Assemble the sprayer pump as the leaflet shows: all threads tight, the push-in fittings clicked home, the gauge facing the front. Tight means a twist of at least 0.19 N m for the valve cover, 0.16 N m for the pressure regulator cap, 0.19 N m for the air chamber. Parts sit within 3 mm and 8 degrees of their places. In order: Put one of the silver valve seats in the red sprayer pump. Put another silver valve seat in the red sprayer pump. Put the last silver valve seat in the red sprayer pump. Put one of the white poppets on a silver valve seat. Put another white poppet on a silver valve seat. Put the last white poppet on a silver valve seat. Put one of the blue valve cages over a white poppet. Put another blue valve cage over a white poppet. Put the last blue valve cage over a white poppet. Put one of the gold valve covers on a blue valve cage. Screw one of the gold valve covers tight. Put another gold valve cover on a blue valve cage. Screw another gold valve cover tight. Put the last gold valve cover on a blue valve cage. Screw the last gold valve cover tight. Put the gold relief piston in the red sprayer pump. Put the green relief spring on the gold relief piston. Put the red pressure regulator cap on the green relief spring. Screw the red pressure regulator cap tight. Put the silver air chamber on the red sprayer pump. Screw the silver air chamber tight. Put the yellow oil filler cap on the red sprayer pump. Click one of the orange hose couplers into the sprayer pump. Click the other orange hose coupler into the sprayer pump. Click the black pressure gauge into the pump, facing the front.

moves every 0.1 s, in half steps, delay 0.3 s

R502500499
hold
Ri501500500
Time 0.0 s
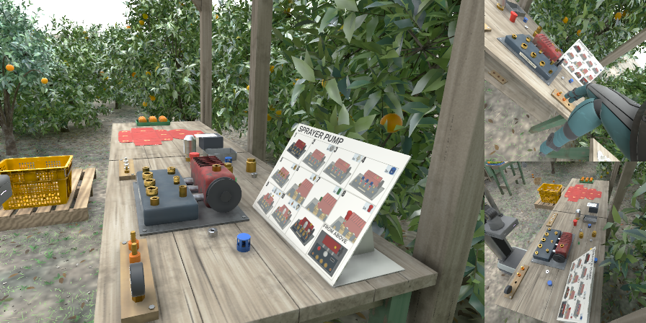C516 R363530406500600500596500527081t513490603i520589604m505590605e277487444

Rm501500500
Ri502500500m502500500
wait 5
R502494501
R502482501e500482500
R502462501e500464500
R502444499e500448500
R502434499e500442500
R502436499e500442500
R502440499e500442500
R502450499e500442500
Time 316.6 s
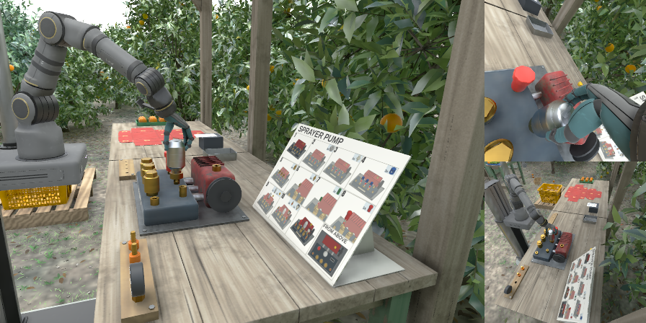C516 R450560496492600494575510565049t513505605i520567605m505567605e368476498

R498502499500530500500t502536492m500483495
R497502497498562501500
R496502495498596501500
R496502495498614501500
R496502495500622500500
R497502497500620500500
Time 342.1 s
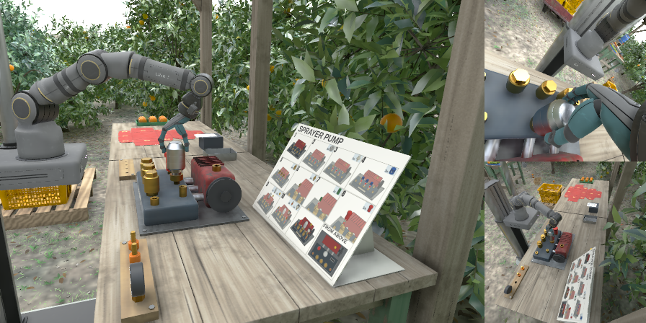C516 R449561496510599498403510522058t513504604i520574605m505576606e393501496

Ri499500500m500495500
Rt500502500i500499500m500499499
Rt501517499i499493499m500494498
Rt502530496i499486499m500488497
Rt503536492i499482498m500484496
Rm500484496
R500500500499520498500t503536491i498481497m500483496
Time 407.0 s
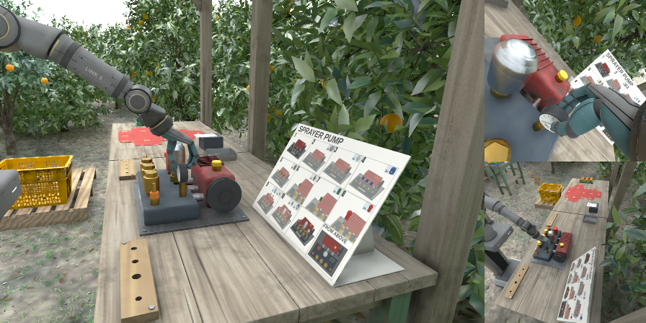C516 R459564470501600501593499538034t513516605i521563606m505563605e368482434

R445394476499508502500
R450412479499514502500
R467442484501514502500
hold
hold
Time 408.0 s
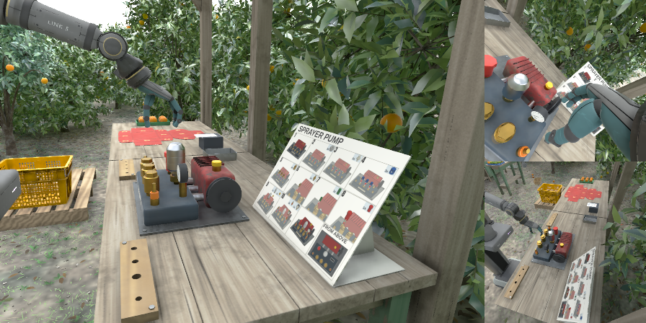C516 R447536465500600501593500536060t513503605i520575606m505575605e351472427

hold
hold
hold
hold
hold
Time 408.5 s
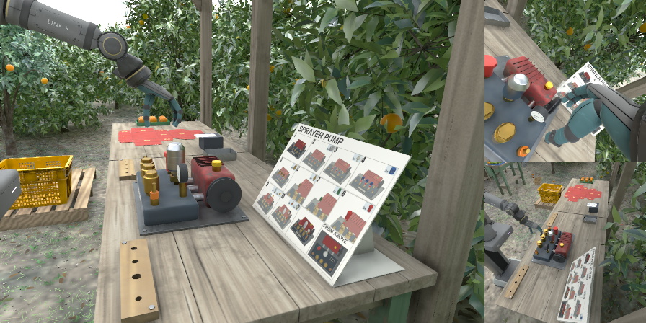C516 R447536465500600501593500537060t513503605i520575606m505575605e351472427

hold
hold
hold
hold
hold
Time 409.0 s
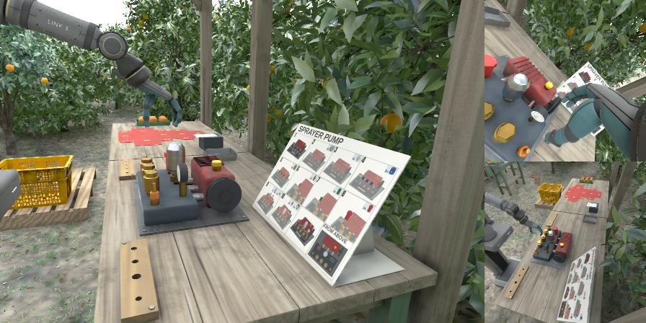C516 R447536465500600501593500537060t513503605i520575606m505575605e351472427

done
